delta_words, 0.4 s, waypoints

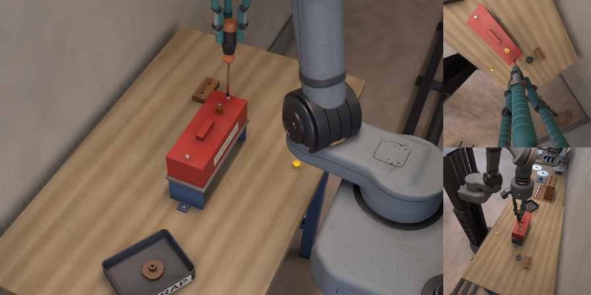R 18 742 985, -1 100 0, -92 -1 40, 31. Base. Camera 1059, 0 74 67, 100 0 0

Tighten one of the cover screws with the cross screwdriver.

R right 1 down 2 near 1 close 11 B500500500
